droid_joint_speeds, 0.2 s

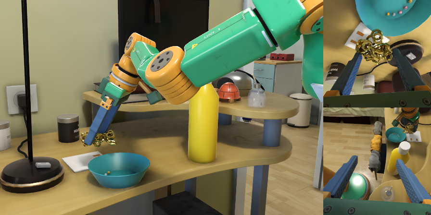R joints 69 44 -38 102 -63 89 -29, 339 -45 299, -9 77 -63, 99 4 -10, 80. L joints 50 31 -35 73 22 -91 59, 503 310 86, 34 33 -88, -69 73 0, 64. Torso joints 795. Camera -186 589 313, 81 -54 -22, -55 -83 1

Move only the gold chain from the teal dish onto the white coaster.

[0.00, 0.00, 0.00, 0.00, 0.00, 0.00, 0.00, 0.00, 0.39, -0.17, -0.06, -1.10, 0.24, 0.85, -1.03, 0.32, 0.000]
